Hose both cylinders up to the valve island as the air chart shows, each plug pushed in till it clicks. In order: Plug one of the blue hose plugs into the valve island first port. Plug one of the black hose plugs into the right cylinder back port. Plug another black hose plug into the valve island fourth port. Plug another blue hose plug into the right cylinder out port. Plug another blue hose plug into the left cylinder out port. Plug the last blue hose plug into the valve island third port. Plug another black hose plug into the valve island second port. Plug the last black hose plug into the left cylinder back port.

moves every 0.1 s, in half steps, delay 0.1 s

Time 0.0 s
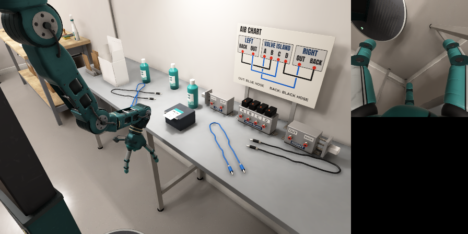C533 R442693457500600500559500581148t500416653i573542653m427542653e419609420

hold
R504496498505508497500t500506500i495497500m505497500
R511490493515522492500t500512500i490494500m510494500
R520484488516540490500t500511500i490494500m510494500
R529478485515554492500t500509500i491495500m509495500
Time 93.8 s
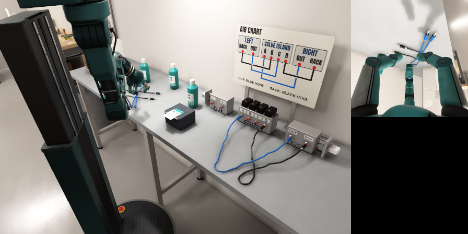C533 R440643542503584555408482534036t500474653i523513652m477513653e428625460

R473526524480482498500
R459540541467476498500
R449550551459472498500
R445552553454474497500
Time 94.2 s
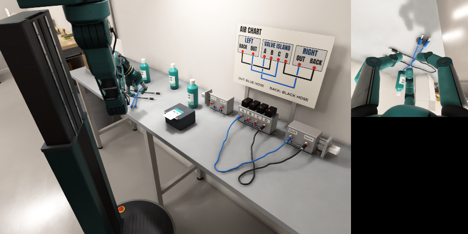C533 R434649547498592539404488524036t500474653i523513652m477513653e427623467

R448550550452478497500
R456540541452486497500
R467532532456494499500
R473526524464498498500
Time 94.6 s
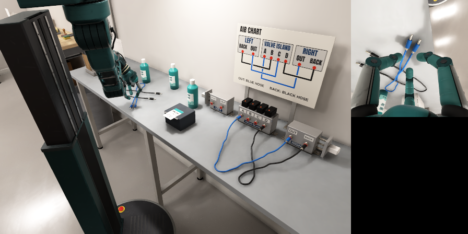C533 R423660557497600502401497514036t500474653i523513652m477513653e420609494

R477522520473496497500
R482516514481496497500
hold
hold
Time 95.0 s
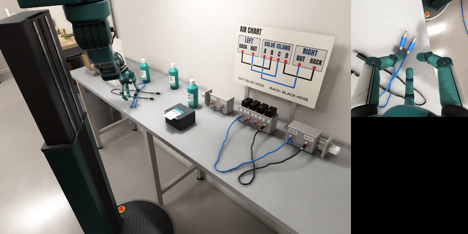C533 R419663560499599487401500512036t500474653i523513652m477513653e417598505

R501502498
hold
hold
R499510480500496500500
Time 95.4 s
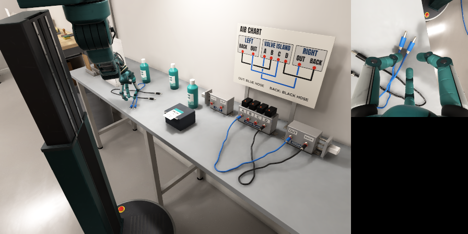C533 R419663560498599487401500512036t500474653i523513652m477513653e417597505

R496520459499494502500
R495528448499494502500
R495528451500494500500
R496534465
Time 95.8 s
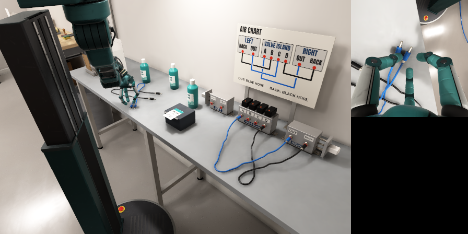C533 R418668551499599487400500508036t500474653i523513652m477513653e417607496

R499536483
R500524506
R501510523
R503502532
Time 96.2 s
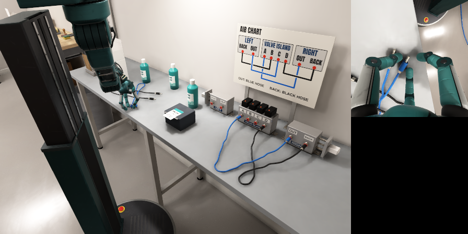C533 R418673550499599487400500507036t500474653i523513652m478513652e417608494

R503502530t500503500i498499500m502499500
R501504520t500505500i496498500m503498500
R501508511t500505500m503498501
R500508506t500505500i496498500m503499501
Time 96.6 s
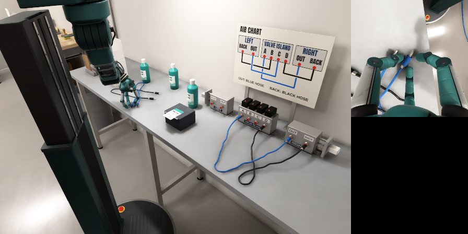C533 R419674555499599487400500507029t500477653i521512652m482510651e417602501

R502506501t500505500i496498500m502499501
R502506501t500505500i496498500m502499501
Rt500505500i496498500m502499501
Rt500501500i496498500m498501501
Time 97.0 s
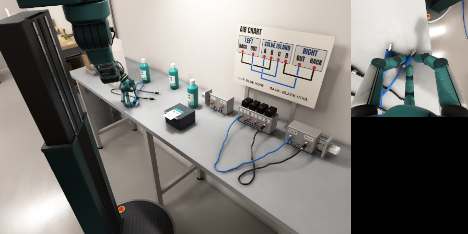C533 R419674556499599487400500507019t500482653i517510653m486508651e416600502

Rt500507497i492495496m506497497
Rt500519490i477487485m521488486
R498508499t500530481i466480472m533481473
R498508499t500532478i469482473m534480470
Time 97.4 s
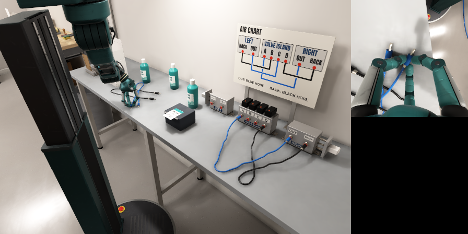C533 R419674556499599487400500508011t500483652i510506650m489506650e416600503

Rt500533478i470483472
Rm530483473
hold
hold
hold
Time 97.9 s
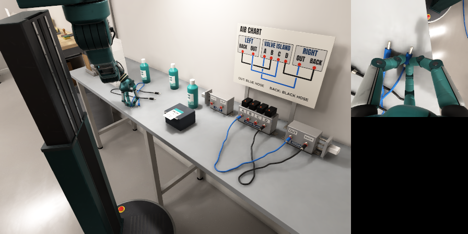C533 R419674556499599487400500508006t500482652i507504648m493504648e416600503

hold
R503482500
R510456501499504502500
R529436507500514500500t500532480i475485477m527484476
R549436511503524500500t500533479i474485476m528484475
